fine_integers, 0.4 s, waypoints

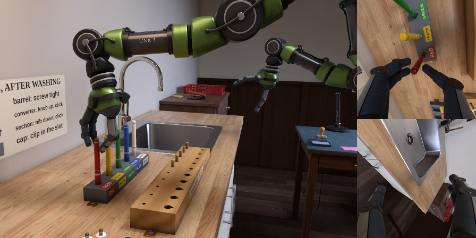R 393 -338 202, 67 -27 -70, 64 -26 72, 126, tips 0 -75 146, 12 74 147, -12 74 147. L 709 370 146, 26 -9 -96, -91 32 -28, 23, tips 0 20 145, 12 -19 146, -12 -19 146. Base. Camera 306 1034 365, 27 -94 -20, -96 -28 2
39274,-33805,20150,20069,13479,5743,12610,0,-7487,14558,1152,7368,14672,-1151,7368,14672,70942,36956,14587,-17073,24185,-3407,2266,0,2040,14530,1151,-1931,14647,-1152,-1940,14630,0,0,0

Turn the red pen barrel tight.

39331,-33856,20115,20106,13492,5726,12610,0,-7483,14560,1152,7360,14675,-1152,7360,14675,71055,36572,14587,-27051,11268,-1493,2267,0,2129,14543,1151,-1969,14655,-1151,-1980,14627,-53,6,-1
